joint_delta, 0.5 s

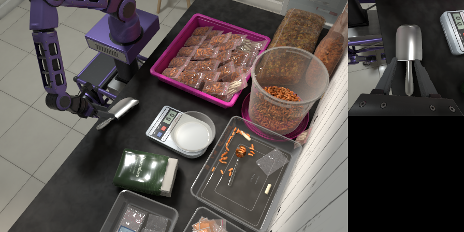R joints 100 45 25 105 4 62 25, 158 -359 54, 26 52 -81, 95 -30 11, 42. Torso joints 53. Camera 800 -807 1114, -31 44 -84, 86 50 -6

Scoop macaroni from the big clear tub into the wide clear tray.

R444540483381464595518503
